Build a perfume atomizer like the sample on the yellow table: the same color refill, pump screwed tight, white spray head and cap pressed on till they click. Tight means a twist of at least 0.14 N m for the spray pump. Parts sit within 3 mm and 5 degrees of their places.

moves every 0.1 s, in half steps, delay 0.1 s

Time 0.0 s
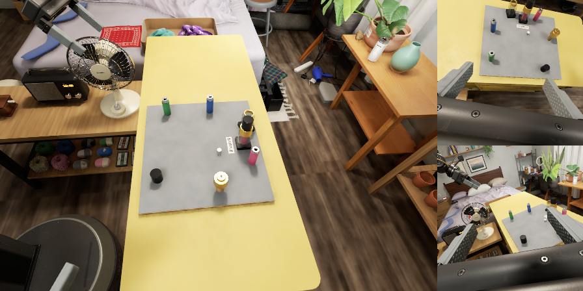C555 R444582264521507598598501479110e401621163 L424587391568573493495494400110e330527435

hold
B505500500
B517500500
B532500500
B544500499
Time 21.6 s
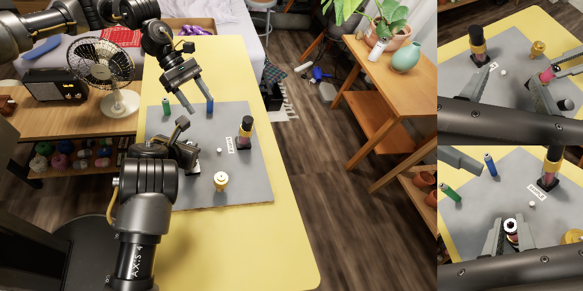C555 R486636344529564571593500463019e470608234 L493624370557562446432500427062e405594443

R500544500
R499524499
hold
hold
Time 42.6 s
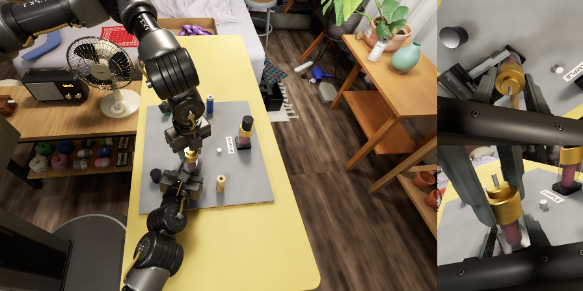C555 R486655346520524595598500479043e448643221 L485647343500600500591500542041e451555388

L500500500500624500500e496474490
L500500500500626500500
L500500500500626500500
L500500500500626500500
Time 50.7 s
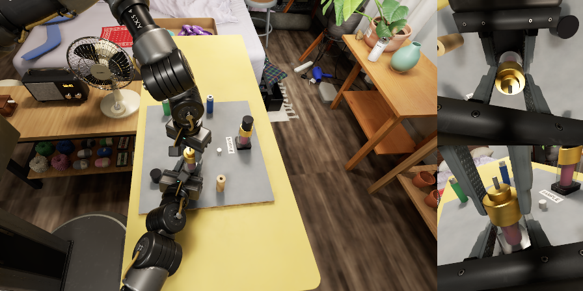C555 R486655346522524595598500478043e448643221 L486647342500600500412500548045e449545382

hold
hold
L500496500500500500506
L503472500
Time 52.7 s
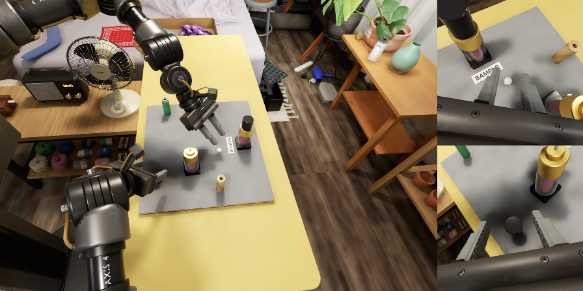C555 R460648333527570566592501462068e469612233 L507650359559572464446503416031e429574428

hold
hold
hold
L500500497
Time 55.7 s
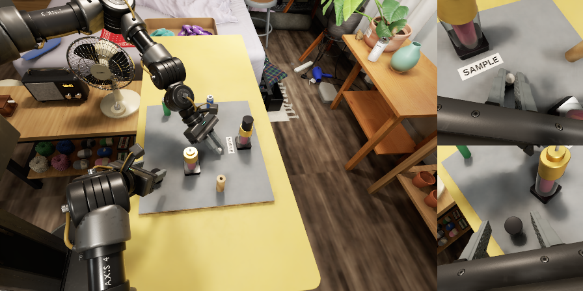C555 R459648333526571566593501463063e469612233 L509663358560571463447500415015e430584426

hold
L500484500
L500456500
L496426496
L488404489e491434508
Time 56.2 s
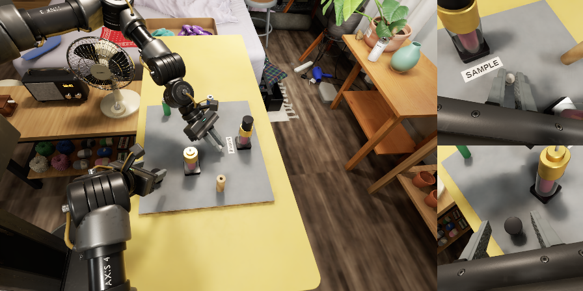C555 R460648333526571566593501463063e469612233 L509655358560571463447500415015e429579427

L473396479e488424508
L455396468
L436410455
L422428446
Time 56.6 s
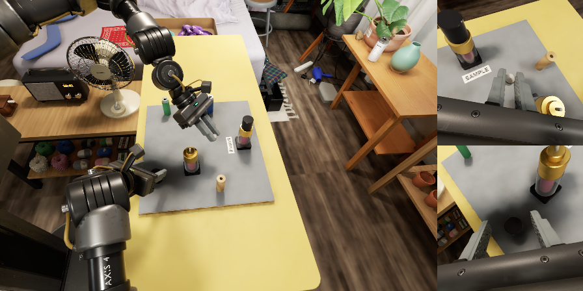C555 R459648333526571566593501463063e469612233 L500635352560571463447500415015e427565428

L416446439
L416462439
L429484448e519462473
L450508465
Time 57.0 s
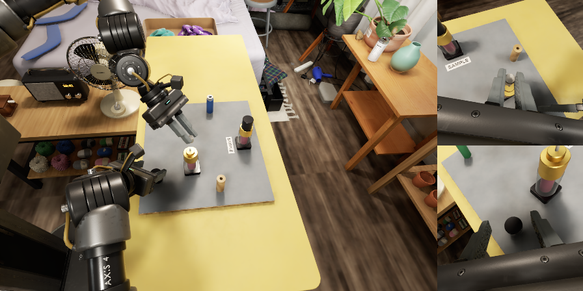C555 R459648333526571566593501463063e469612233 L484627341560571463448500415015e429557424

L471520480
hold
hold
hold
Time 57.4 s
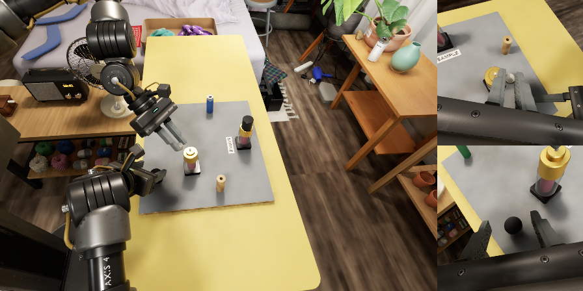C555 R460648333526571566593501463063e469612233 L481629338560571463447500415015e431557423

hold
R500528503499502499493 L516502509
R501554507499502499488 L532506517
R504568510 L533514519
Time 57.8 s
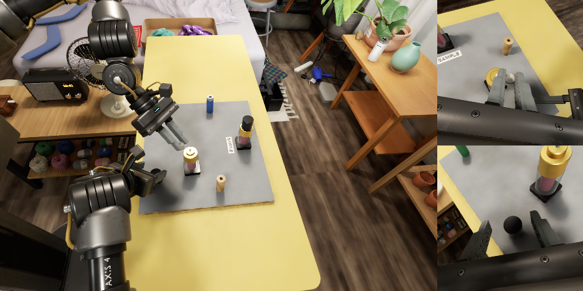C555 R459653333527571565593500462050e467617233 L484630340560571463447500415015e430558424

R507558507 L523518514
R503536503 L511522506
L503524500
L500528500
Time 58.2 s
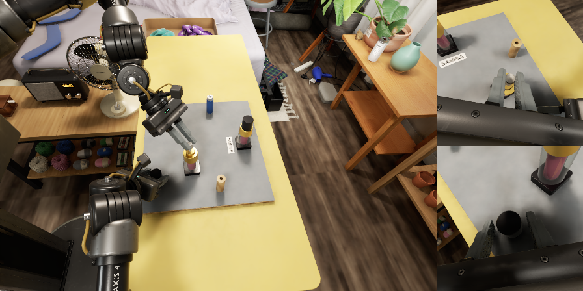C555 R460661334527571565592500462051e463624230 L487634342560571463447500415015e430563425

R500500500 L500528500
L499522501
hold
L500506500
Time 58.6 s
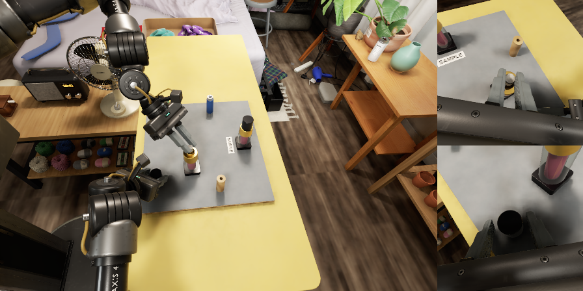C555 R460661334527571565592500462051e463624230 L487636342561570463447500415015e430566426

L500498500
L500490500
L500486500
L499490499
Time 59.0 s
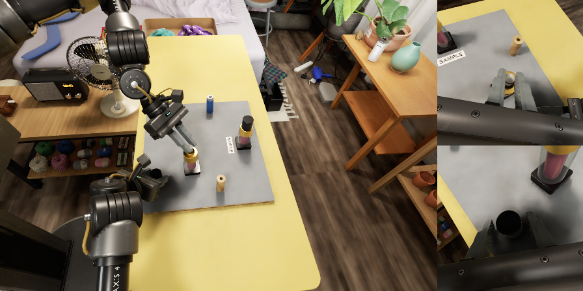C555 R460662334527571565592500462051e463624230 L487635342560571463447500415015e430564425

L499498499
L500506500
L500508500
hold
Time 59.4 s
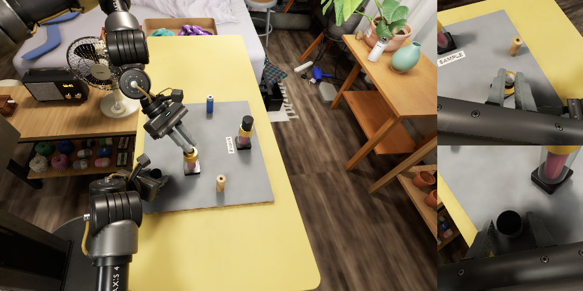C555 R460662334527571565592500462051e463624230 L487636342560571463447500415015e430565425

hold
L500502500
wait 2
R500500500500500500460 L500502500500500500514
R500500500500500500460
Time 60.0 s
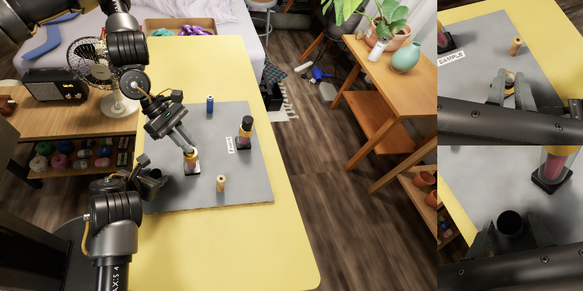C555 R460661334527571565592500462051e463624230 L487636342560571463447500415015e430565425

R500500500500500500460
R500500500500500500460
R499500499500500500467
hold
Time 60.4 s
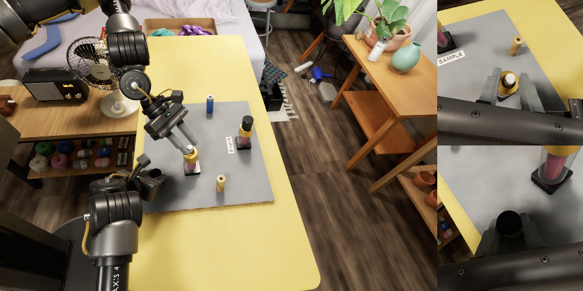C555 R460662334527571565592500462033e463624230 L487637342560571463447500415029e430566425

R501484501 L497486508500502500511
R507456505 L492466524499504499500e470474524
R515426514 L497452548496508496523
R524404521 L509452576495514494500
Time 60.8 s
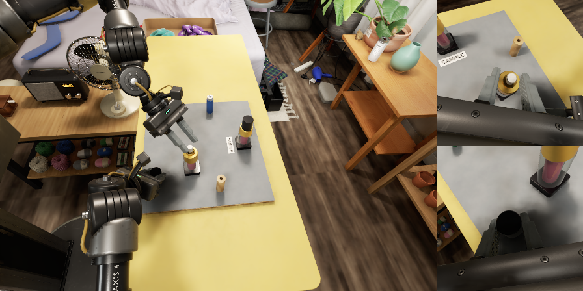C555 R461656335527571565592500462033e466617233 L486632344560570461446500416045e424562430

R531396526e542388538 L523462595493518490507
R534398526e536378532 L531472601493520490500
R530410521e526398523 L531482588492518491503
R525426516e515422516 L525486567493514493500
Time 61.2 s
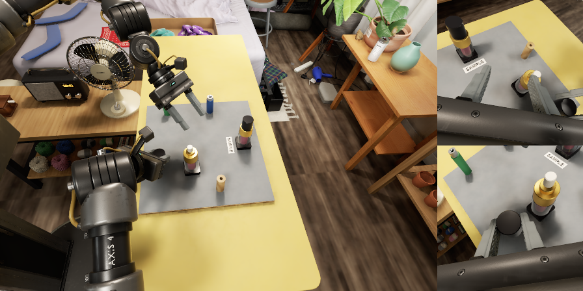C555 R467636340527571565592500462033e473596240 L491625363559565451436500423061e407566442

R516452509e508446509 L516492542496510496500
R508476503e506470500 L509496519
R501494501e503492497
Re500500500
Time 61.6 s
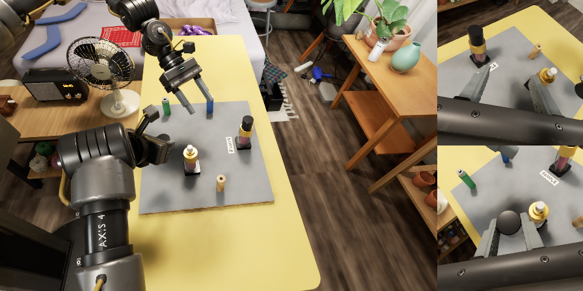C555 R470628342527571565592500462033e474588241 L494624370557562446431500427061e404567444

L499500499
R503500500
R524502503500498500500
R548502505
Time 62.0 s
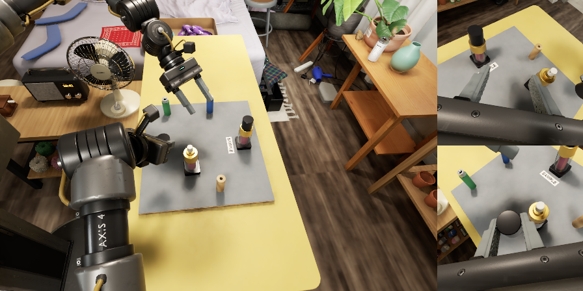C555 R470628342527571565593500462033e474589240 L493624370557562446432500427061e404567444

R563504508
R565502509503500500500
R553506509
R539510505501500499500
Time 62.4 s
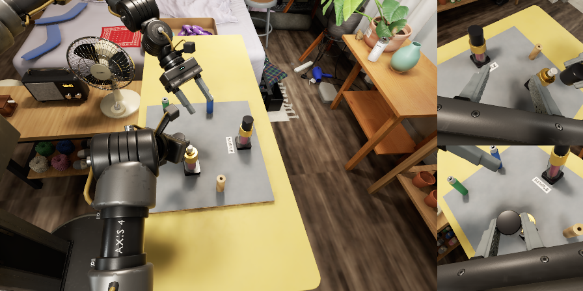C555 R483629344526571566593500463033e474591238 L494624370557562446432500427061e404567444

R520524501
R506536500
R500538500
R500532500
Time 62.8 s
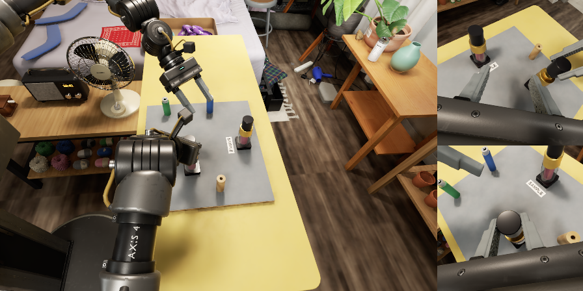C555 R486634344526570566593500463033e473595238 L493624370557562446432500427061e404567444

R501532499
R499532499
R499530499
hold
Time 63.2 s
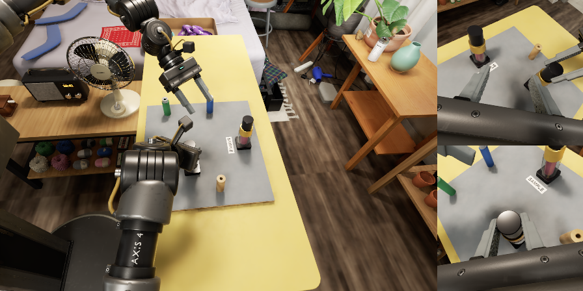C555 R486638344527569567593500463033e473599236 L493623370557562446432500427061e404567444

R500512500
R500502500
R500494500
R500488500
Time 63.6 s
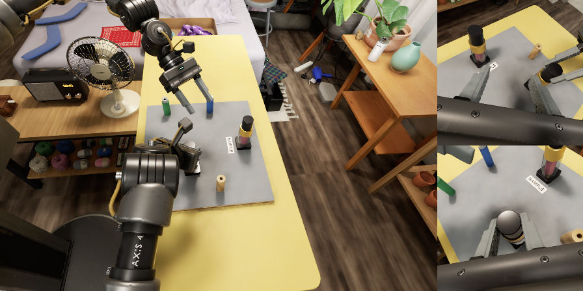C555 R486638344527570566593500463033e473598237 L493624370557562446432500427061e404567444

R500486500
hold
hold
hold
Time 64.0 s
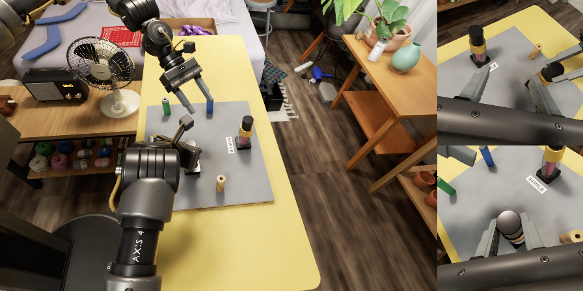C555 R486637344526570566593500463032e473597237 L493624370557562446432500427061e404567444

hold
R499502499
R499506499
R499508499
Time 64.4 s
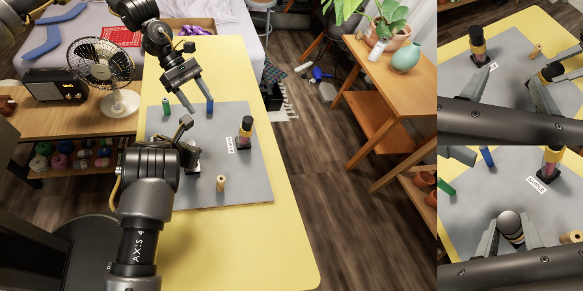C555 R486637344526570566593500463032e473597237 L494624370557562446432500427061e404567444

R500508500
hold
R499502499500500500515
hold
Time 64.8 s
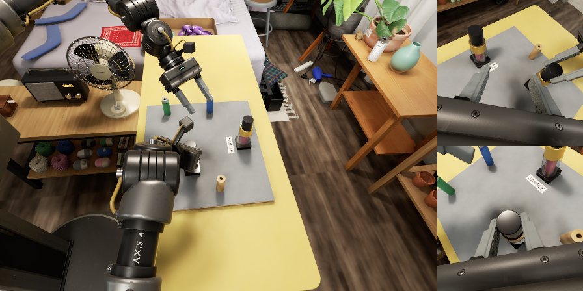C555 R486638344527570566593500463032e473598237 L493624370557562446432500427061e404567444

hold
R500502500
R499498499500500500506
R493478490
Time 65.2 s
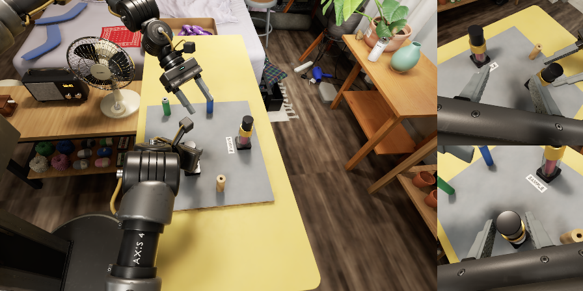C555 R486638344527570566593500463053e473598237 L493624370557562446432500427061e404567444

R491454478500500500507
R486432464
R481420455500500500504
R480420448
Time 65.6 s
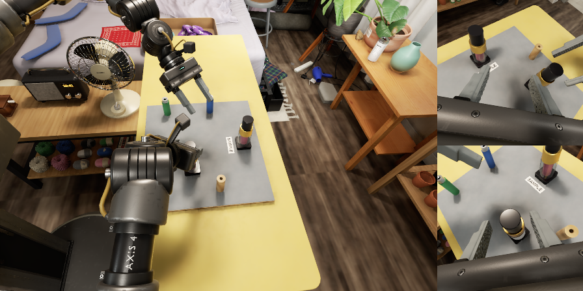C555 R484629339527570566593500463065e475590232 L494624370557562446432500427061e404567444

R480426451
R484442458
R489456470e501448475 Le500498500
R492476483
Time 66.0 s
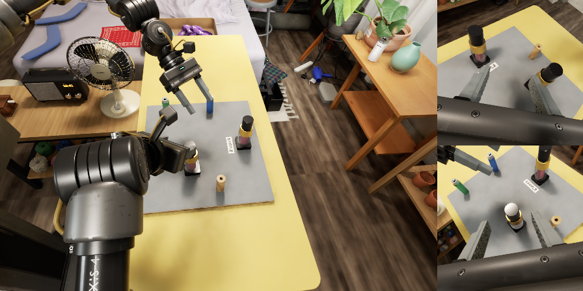C555 R481615330527570566593500463065e475579226 L493624370557562446432500427061e404567444

R497490494499500501505
hold
R500500500
R500500500500500500497
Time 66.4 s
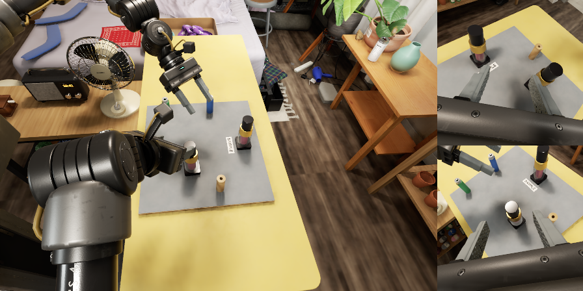C555 R480613328526571566593500463070e475577225 L493624370557562446432500427061e404567444

hold
hold
hold
hold
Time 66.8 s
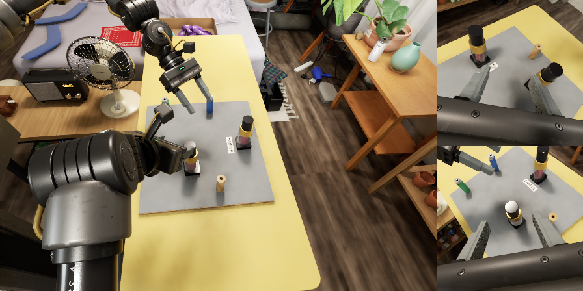C555 R480613328527570566593500463067e475577225 L493624370557562446432500427061e404567444

hold
hold
hold
hold
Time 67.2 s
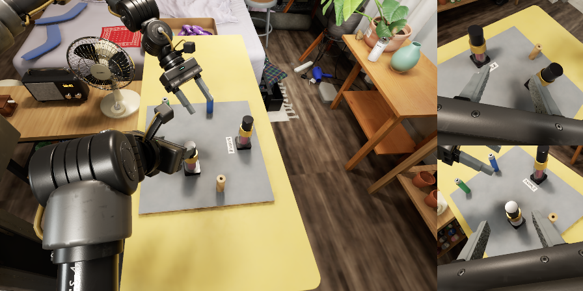C555 R480613328526570566593500463067e475577225 L493624370557562446432500427061e404567444

hold
hold
